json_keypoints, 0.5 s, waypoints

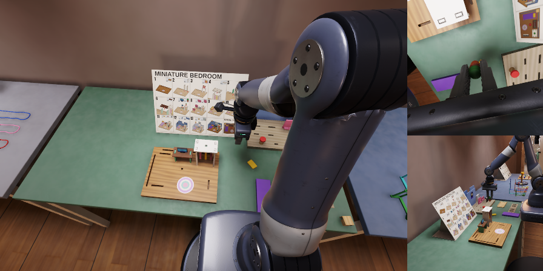R 422 70 194, 1 -1 -100, 100 0 1, 20. Base. Head 5 55. Camera 12 161 787, 57 5 -82, 10 -100 0
{"arm": {"points": [420.9, 71.1, 313.8, 401.8, 70.4, 193.7, 441.5, 70.5, 194.0]}, "base": [0.0, 0.0, 0.000], "head": [0.095, 0.964]}

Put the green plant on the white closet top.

{"arm": {"points": [404.2, 181.1, 316.4, 394.3, 181.3, 196.4, 414.3, 181.3, 196.4]}, "base": [0.0, 0.0, 0.001]}
